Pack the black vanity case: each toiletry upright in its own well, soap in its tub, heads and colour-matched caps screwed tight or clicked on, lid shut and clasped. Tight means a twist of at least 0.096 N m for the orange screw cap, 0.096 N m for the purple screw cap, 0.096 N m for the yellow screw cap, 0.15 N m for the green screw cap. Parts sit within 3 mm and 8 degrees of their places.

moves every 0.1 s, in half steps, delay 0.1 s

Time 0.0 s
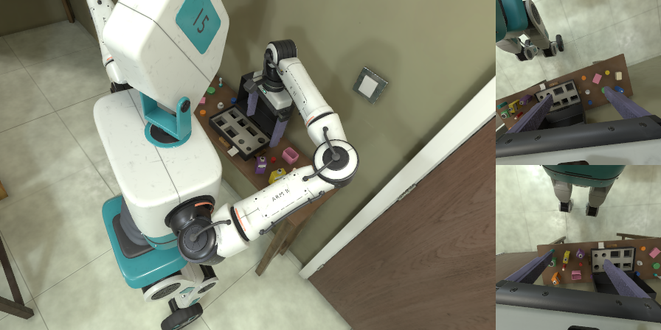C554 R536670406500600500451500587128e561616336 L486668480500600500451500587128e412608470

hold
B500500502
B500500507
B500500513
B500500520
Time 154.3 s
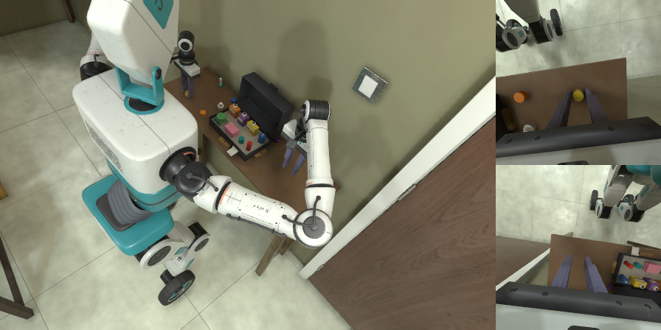C554 R564698389500600500434500575029e560655318 L466743518500600500435500576026e391673513

hold
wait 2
L500484500
L501464498
L509442489500494500500
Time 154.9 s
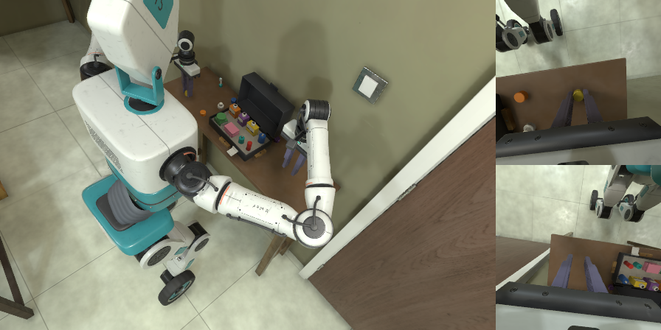C554 R564698389500600500434500575029e560655318 L466742518500600500435500576025e391673513

L522428476500488500500
L544440456500478500500
L563460438499466502500
L572476427499456502500
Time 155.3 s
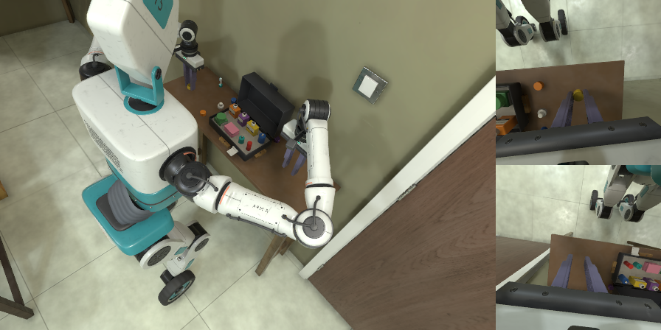C554 R564698389500600500434500575029e560655318 L471729512500600500428500569025e396670514

L576482425500448500500e590490501
L576486425500444500500e592488495
L578488427498442499500e591490489
L579488431500440497500
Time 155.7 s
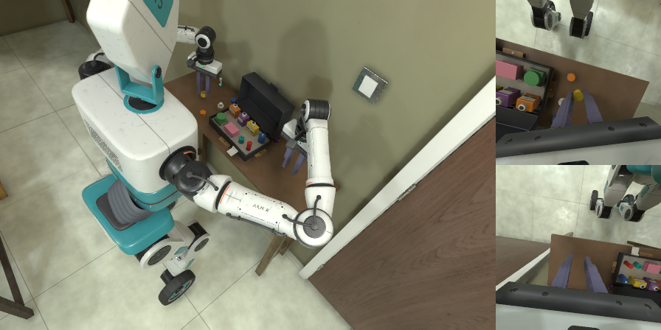C554 R564698389500600500434500575029e560654318 L487724496499600500407499537025e416668515

L581486435500438497500
L586484438498438499500
L589486441498438499500
L591486445501442498500
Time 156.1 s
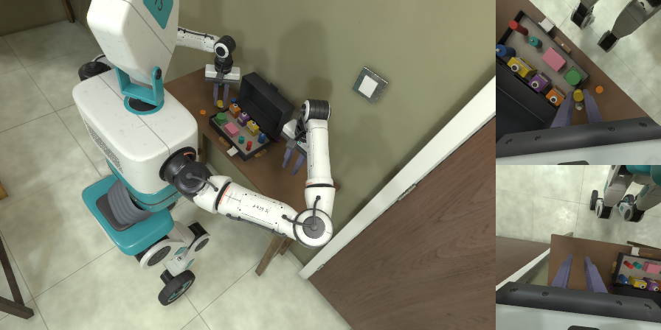C554 R564698389500600500434500575029e560655318 L505721481499600500400499492025e437666509

L593486446501446498500
L591486448500450497500
L589486451500456497500e573480436
L575490458503468497500
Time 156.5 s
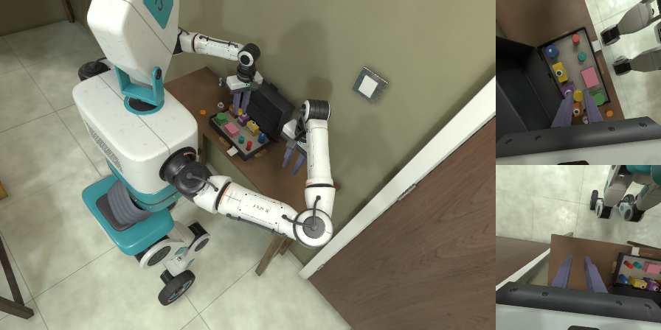C554 R564698389500600500434500575029e560655318 L523718471499600499410498456025e458664497

L559496468503478497500
L534512484500488497500
L514522496
L503516500
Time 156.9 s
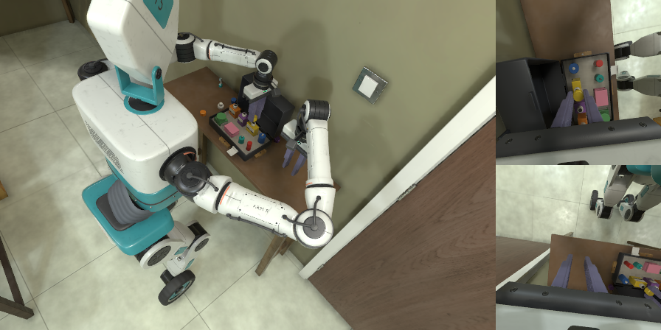C554 R564698389500600500434500575029e560655318 L538718462499600500423500436025e468661485

L500506500
hold
hold
hold
L502506501
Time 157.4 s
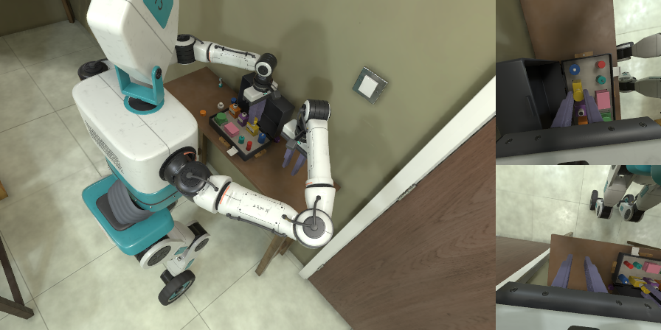C554 R564698389500600500434500575029e560655318 L539720462500600500423500436025e468663486

L502514501
L502518501
L502516501
L500510500
